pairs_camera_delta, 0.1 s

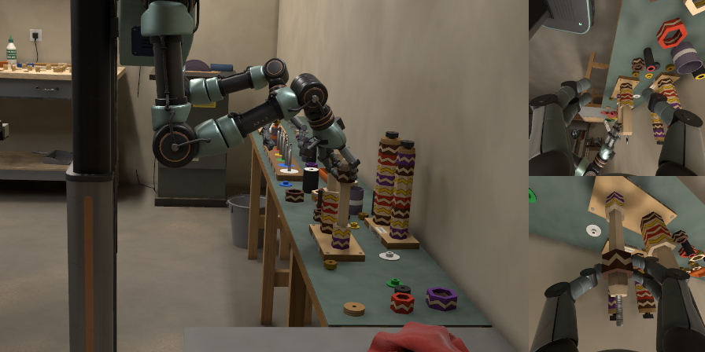R 194 -9 1675, 41 75 52, -58 -23 78, 34, tips 0 -25 145, 12 26 146, -12 26 146. L 62 -94 2042, 11 93 -34, 97 -2 26, 72, tips 0 45 145, 12 -44 147, -12 -44 147. Base. Camera 594, 5 -97 -24

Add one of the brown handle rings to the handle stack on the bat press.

R: position x=-3 y=+52 z=+12 rotation rx=+0.0 ry=+0.1 rz=-0.1 grip=-15 thumb thumb_x=+0 thumb_y=+24 thumb_z=-9 index index_x=+0 index_y=-20 index_z=-6 middle middle_x=+0 middle_y=-20 middle_z=-6 | L: position x=+0 y=+0 z=-1 grip=+1 thumb thumb_x=+0 thumb_y=+0 thumb_z=+0 index index_x=+0 index_y=-1 index_z=+0 middle middle_x=+0 middle_y=+0 middle_z=+0 | base forward=+0 left=+0 turn_left=+0.0
